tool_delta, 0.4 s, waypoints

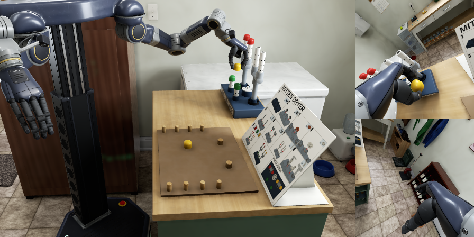R -342 386 683, 0 100 0, 69 0 -72, 96, tips 15 -12 123, 21 106 124, 4 106 125, -13 107 122, -28 104 102. L 273 481 1382, -1 100 0, -95 -1 -31, 27, tips 15 -25 125, 23 -68 125, 6 -67 125, -10 -43 56, -22 -42 51. Base. Camera 756, 0 48 88, 100 -1 0

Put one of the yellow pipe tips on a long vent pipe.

R500500500500500500500 L450407426501500483485t501486497i499507498m500504499r500500500l501500500 B500500500
